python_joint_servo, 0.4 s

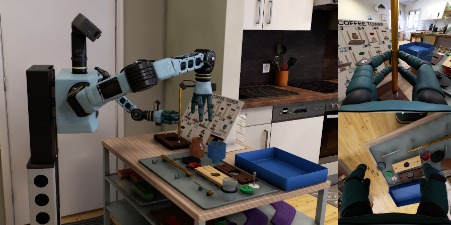R joints 123 40 -109 80 114 -97 -53, 524 -231 1141, 0 0 -100, 0 100 0, 112, tips 19 -66 131, 19 66 131, -19 66 131, -19 -66 131. L joints 84 83 -124 111 -85 -39 -108, 547 320 987, 94 -34 0, -34 -94 0, 10, tips 19 13 130, 19 -13 131, -19 -13 130, -19 13 130. Torso joints 711. Base. Camera 126 -1712 1509, 17 96 -23, 98 -17 3
right.servo_j([2.141, 0.699, -1.905, 1.391, 1.982, -1.696, -0.925])
right.gripper.move(0.112)
right.move_thumb(0.019, -0.066, 0.131)
right.move_index(0.019, 0.066, 0.131)
right.move_middle(-0.019, 0.066, 0.131)
right.move_ring(-0.019, -0.066, 0.131)
left.servo_j([1.467, 1.450, -2.169, 1.934, -1.487, -0.680, -1.883])
left.gripper.move(0.010)
left.move_thumb(0.019, 0.013, 0.130)
left.move_index(0.019, -0.013, 0.131)
left.move_middle(-0.019, -0.013, 0.130)
left.move_ring(-0.019, 0.013, 0.130)
torso.move(0.711)
base.move(0.000, 0.000, 0.000)

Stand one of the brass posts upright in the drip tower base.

right.servo_j([2.142, 0.699, -1.905, 1.392, 1.982, -1.696, -0.925])
left.servo_j([1.444, 1.417, -2.173, 1.934, -1.452, -0.714, -1.924])
left.gripper.move(0.000)
left.move_thumb(0.019, -0.002, 0.123)
left.move_index(0.019, 0.013, 0.117)
left.move_middle(-0.019, 0.010, 0.118)
left.move_ring(-0.019, -0.009, 0.119)
